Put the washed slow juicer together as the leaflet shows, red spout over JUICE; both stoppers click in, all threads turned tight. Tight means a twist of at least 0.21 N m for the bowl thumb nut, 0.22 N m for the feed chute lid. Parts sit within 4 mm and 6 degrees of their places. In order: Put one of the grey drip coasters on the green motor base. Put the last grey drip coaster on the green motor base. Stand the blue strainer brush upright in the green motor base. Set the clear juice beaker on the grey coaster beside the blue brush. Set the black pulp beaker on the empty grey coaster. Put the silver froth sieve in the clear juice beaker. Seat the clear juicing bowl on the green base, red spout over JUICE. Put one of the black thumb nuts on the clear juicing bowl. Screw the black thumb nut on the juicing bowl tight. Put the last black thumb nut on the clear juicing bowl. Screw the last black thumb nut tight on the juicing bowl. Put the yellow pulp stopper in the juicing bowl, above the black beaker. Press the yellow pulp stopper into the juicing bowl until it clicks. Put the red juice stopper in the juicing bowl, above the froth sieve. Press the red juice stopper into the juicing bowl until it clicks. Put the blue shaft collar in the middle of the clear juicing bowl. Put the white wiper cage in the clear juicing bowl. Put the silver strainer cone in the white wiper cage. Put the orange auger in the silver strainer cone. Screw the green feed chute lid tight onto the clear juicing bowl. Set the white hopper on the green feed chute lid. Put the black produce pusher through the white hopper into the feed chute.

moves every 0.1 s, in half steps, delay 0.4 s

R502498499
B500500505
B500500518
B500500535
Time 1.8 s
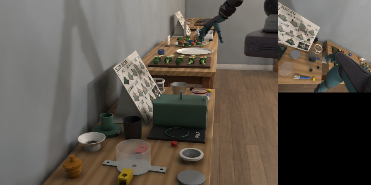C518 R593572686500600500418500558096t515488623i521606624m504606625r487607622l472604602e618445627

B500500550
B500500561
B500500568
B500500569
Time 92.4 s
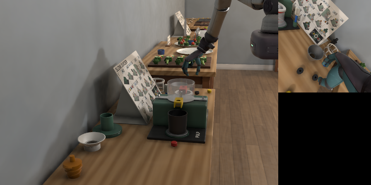C518 R574627722500600500400500491042t515518624i523575626m506575625r490540566l478539560e607510670

hold
hold
hold
hold
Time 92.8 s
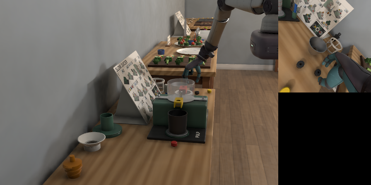C518 R575638725500600500400500491042t515518624i523575626m506575625r490540566l478539560e608521671

hold
R500496496
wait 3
R500516498
R500534496498502500500
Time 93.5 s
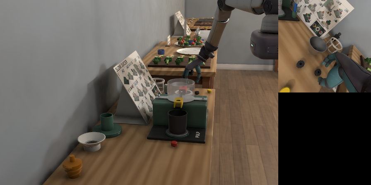C518 R575638724500600500400500491042t515518624i523575626m506575625r490540566l478539560e608521671

R500546496
R500546496
R500538498
R502528498
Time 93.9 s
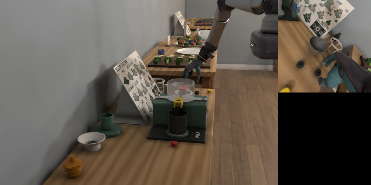C518 R575639724500600500400500491042t515518624i523575626m506575625r490540566l478539560e608522671

R502516498
hold
hold
hold
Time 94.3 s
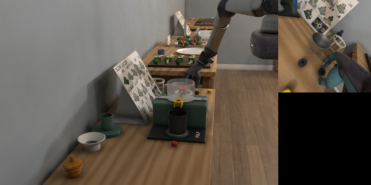C518 R574646724500600499400500492042t515518624i523575626m506575625r490540566l478539560e609529671

Rt500505501i500494500m500495500
hold
Rt500505500i500493500m500495500
Rt500506500i500493500m500495500
Rt500505500i500493500m500495500
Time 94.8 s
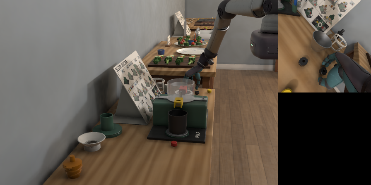C518 R575648724500600499400500492042t515518624i523575626m506575625r490540566l478539560e609531671

Rt500504500i500493500m500495500
Rt500505500i500493500m500495500
Rt500501500i500499499m500495500
Ri500500499m500495500
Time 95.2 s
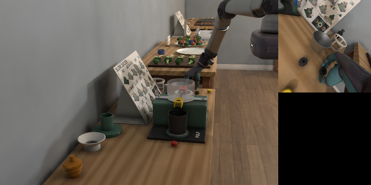C518 R575648724500600499400500492027t515525625i523566626m506568625r490540566l478539560e609531671

Rt500509498i499494498m500497499r500500499l501500499
Rt501520494i498488497m500494496r500500497l501500497
Rt502524492i498487496m500492495
Rr500500497
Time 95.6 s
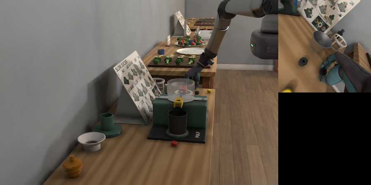C518 R574648724500600499400500492022t515526625i524562626m506563626r490540566l478539560e609531671

Ri498488496m499490496r500500497l501500497
R500492498i498487496e506492502
R500464496t504522493r500500497
R498430492500496500500t504523493m500489496r500500497l500500498
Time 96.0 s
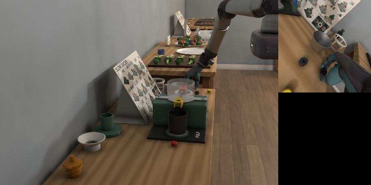C518 R575648724500600499400500492018t514528624i524560626m507563625r490540564l479539557e609531671

R487406470500488500500i497487495l500500498
R474398443500478500500t504524492i497486495r500501497l500500498
R461408413500470500500t504525492m499489495l500501498e465386475
R453420393500464500500t504528490i497485494m499488494e461396469
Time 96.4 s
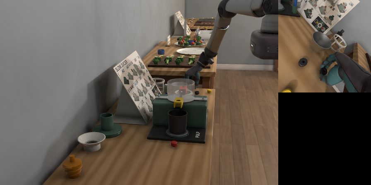C518 R574645724500600499400500492018t514528624i525560626m506563625r490540561l479539555e609530671

R448430384500460500500t505529489i496484494m499487494r500501499e461408465
R446434382500458500500l500501499
R446436380500456500500r499501499
R446436380498456500500i497483493r499501499l500501499
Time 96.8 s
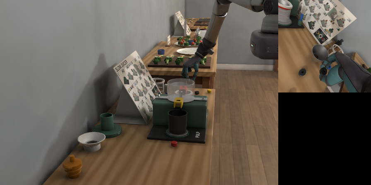C518 R570630715500600500402500480018t515528624i525559626m506563625r490541557l479540552e605513669

R446438380498456500500
R444440380498456500500e460436445
R444444378500456500500e462440443
R444446378500456500500e464444441
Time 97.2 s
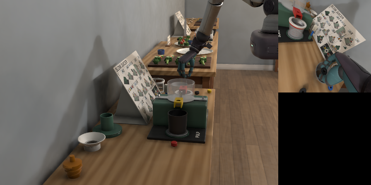C518 R561620697500600501409500458018t515529624i523560626m506563625r490541557l478541551e599498663

R446448376500456500500e462448437
R444452376498456500500e460454435
R444456374498456500500e460460435
R442458374500456500500e460466433
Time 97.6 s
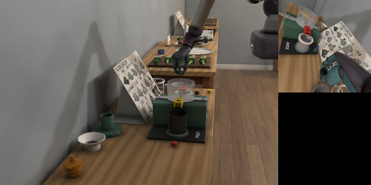C518 R552611677500600500422500438018t515529624i523560626m506562625r490542556l478542551e592487654

R444462372500454500500e462472433
R442464372500454500500e462476433
R442468372500454500500e462484433
R442470372500454500500e460488433
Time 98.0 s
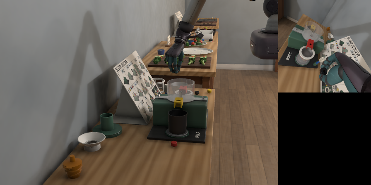C518 R543603658500600500439500420018t515529624i523560626m506562625r490542556l478542551e586479644

R442472372500454500500e460494431
R442474372498454500500e460498431
R442478372498454500500e460504433
R444488376498456500500e458514437
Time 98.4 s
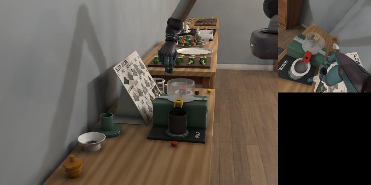C518 R533598637500600500462500408018t515529624i523560626m506562625r490542556l478542551e580474633

R455526397500464500500e453536453
R470568427500474500500e447562474
R485594458500484500500e452576495
R493596482e460576507
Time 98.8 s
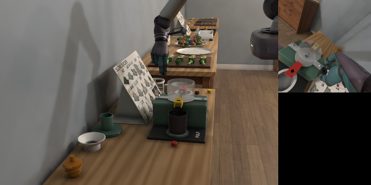C518 R524594617500600500487500401018t515529624i523560626m506562625r490542556l478542551e574474622

R500568494
hold
hold
R502502502
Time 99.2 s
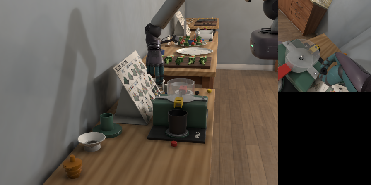C518 R518604605501600500501500400018t515529624i523560626m506562625r490542556l478542551e566481616

hold
Rt503528489m500488495r500501500
hold
hold
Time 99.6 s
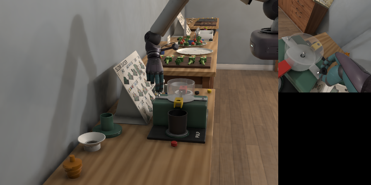C518 R518610604500600500502500400018t515529624i523560626m506562625r490542556l478542551e563487617

R502500502
hold
hold
R508502504
R510506504
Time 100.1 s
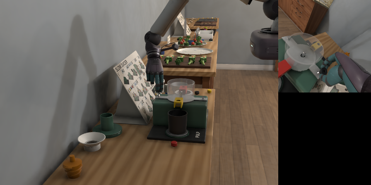C518 R518611605500600500502500400018t514529624i523559626m507563625r490543556l478542551e563488617

R510506504
R508506502
R504510500t505528490i498483493
R504516500
R502520500
